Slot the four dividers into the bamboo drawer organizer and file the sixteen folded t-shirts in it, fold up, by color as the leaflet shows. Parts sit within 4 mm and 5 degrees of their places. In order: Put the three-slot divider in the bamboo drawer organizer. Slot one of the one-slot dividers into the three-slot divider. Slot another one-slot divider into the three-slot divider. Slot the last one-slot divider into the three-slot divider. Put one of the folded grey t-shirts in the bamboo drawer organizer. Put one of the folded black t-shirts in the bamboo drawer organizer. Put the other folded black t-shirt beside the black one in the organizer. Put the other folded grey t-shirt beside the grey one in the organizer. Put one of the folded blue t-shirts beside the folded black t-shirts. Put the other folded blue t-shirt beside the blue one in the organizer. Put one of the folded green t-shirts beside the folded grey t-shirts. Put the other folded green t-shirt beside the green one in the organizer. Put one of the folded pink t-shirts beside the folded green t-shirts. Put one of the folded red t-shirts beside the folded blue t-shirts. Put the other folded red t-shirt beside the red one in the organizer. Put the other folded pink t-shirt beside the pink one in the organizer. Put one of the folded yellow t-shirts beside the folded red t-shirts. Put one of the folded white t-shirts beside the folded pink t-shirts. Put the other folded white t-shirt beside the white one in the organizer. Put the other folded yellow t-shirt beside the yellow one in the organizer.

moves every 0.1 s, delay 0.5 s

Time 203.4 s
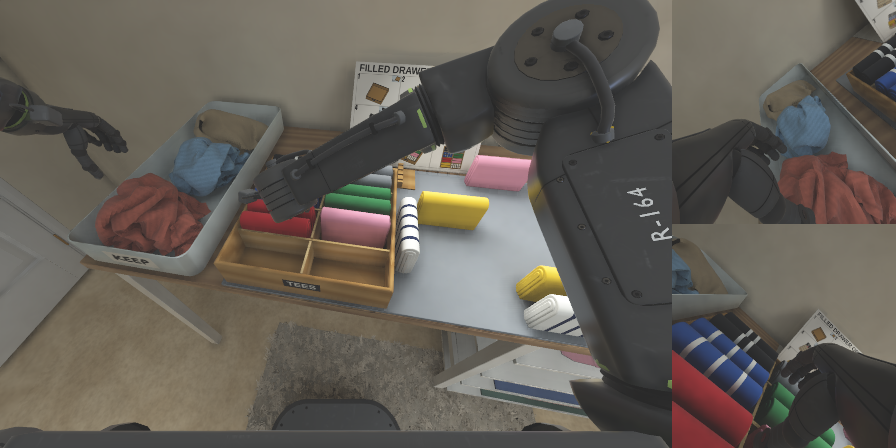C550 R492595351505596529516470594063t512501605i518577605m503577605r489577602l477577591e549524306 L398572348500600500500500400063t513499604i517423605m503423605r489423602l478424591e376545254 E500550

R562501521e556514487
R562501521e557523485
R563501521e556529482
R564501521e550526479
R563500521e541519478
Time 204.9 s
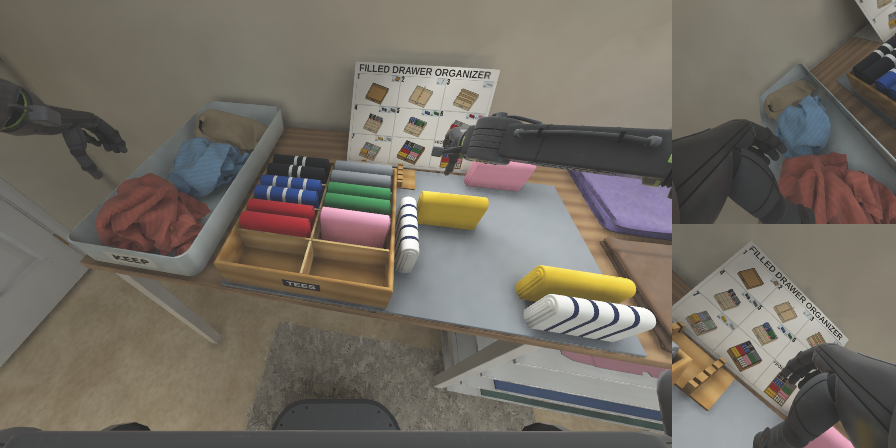C550 R574595381505595529515470594063t512501605i518577605m503577605r489578602l477577591e610538287 L398572348500600500500500400063t513499604i517423605m503423605r489423602l478424591e376545254 E500550

R560501521e492513512
R557505520
R551509518
R535516512
R518520506
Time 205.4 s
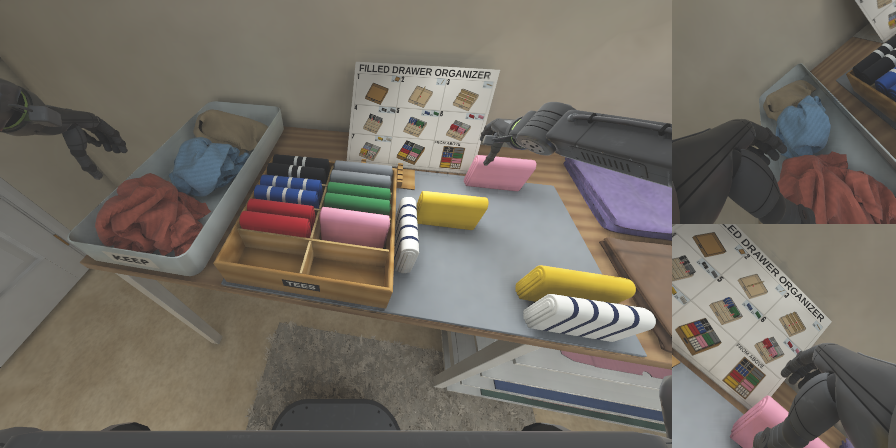C550 R602595391504595530514470594063t512501605i518577605m503577605r489578602l477577591e613542285 L398572348500600500500500400063t513499604i517423605m503423605r489423602l478424591e376545254 E500550

R505515502
R500508500
hold
hold
hold
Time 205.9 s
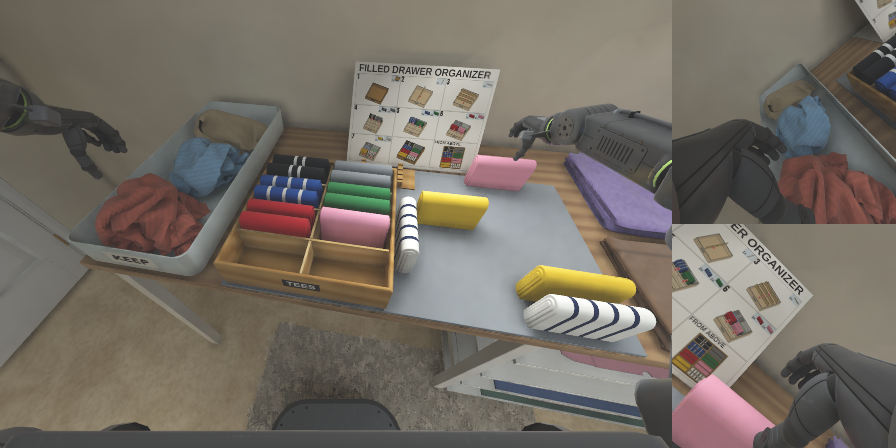C550 R624599399504595530514470594063t512501605i518577605m503577605r489578602l477577591e609551290 L398572348500600500500500400063t513499604i517423605m503423605r489423602l478424591e376545254 E500550

hold
hold
R498500499
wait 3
R499506498t500502500i500496500m500497500r500497500l500497501
R499512499t500504500i500493500m500495500r500495500l500495501
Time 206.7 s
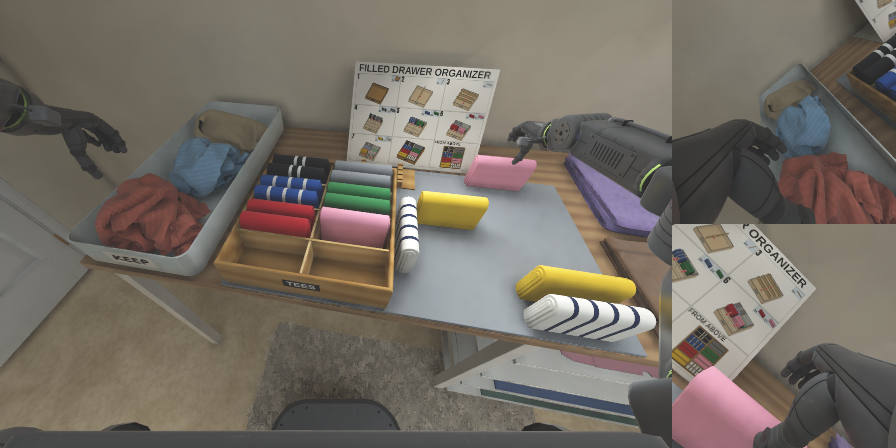C550 R624601399505595531515469594063t512501605i518577605m503577605r489578602l477577591e608554292 L398572347500600500500500400063t513499604i517423605m503423605r489423602l478424591e376545254 E500550

R500520499500501500500m500495500r500495500l499495501
R500525500t500504500i500494500m500495500r500495500l499497500
R500525499t500504500i500494500m500495500r500495500l499500499
R499520499t500504500m500495500r500495500l499502498
R500511498t500504500i500495500m500495500r500495500
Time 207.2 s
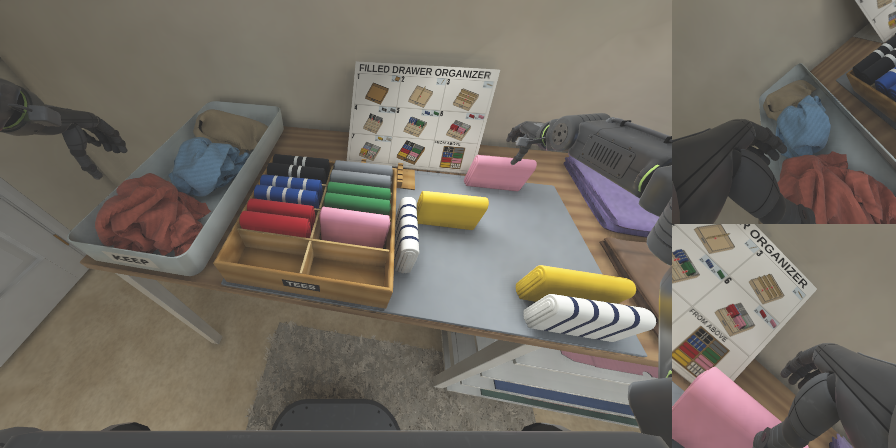C550 R624603399505595530515469594058t513503605i518573605m503575605r489575602l478573592e607555292 L398572348500600500500500400063t513499604i517423605m503423605r489423602l478424591e376545254 E500550

Rt500504500i500495500m500495500r500495500
Rt500504500m500495500r500495500l500498499
Rt500505500i500496500m500495500r500495500l500495500
Rt500504500i500501500m500495500r500495500l500494500
Rt500505500m500495500r500495500l500494500
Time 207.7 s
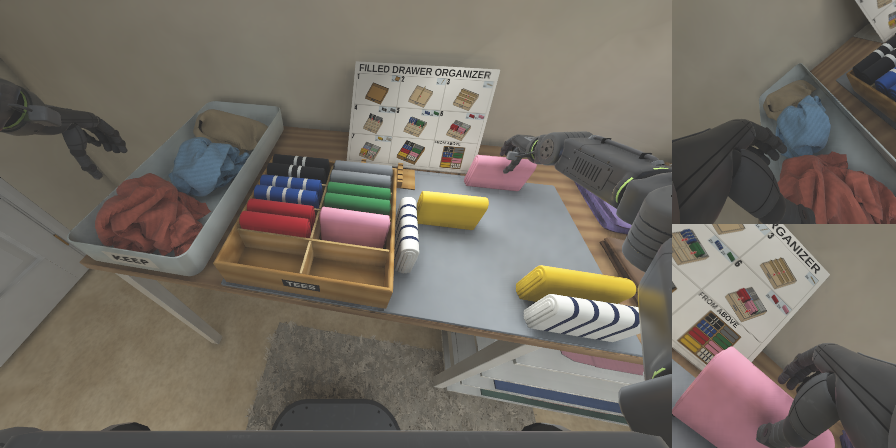C550 R624612400505595530515469594046t513508605i517566605m503568605r489568602l477569593e605559293 L398572347500600500500500400063t513499604i517423605m503423605r489423602l478424591e376545254 E500550

Rt500502500i500499500m500500499r500495500l500493500
Rt501508499i500496500m500499500r500499500
Rt501513497i500493499m500498499r500498500
R500501499t501514497i500494499m500497499
Rt501514498i500492499m500494499l500498500
